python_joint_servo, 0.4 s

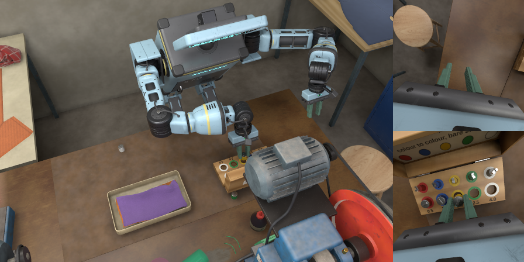R joints 128 12 -87 90 78 -90 78, 565 0 68, 25 0 -97, -1 -100 0, 23. L joints 130 71 -81 116 86 -90 45, 511 361 112, 26 0 -96, 0 -100 0, 32. Torso joints 262. Base. Camera 1249 -464 1239, -58 22 -78, 37 93 -1
right.servo_j([2.235, 0.215, -1.518, 1.574, 1.361, -1.578, 1.361])
right.gripper.move(0.023)
left.servo_j([2.274, 1.232, -1.416, 2.020, 1.505, -1.576, 0.786])
left.gripper.move(0.032)
torso.move(0.262)
base.move(0.000, 0.000, 0.000)

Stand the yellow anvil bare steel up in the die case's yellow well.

right.servo_j([2.216, 0.208, -1.528, 1.565, 1.339, -1.560, 1.360])
right.gripper.move(0.000)
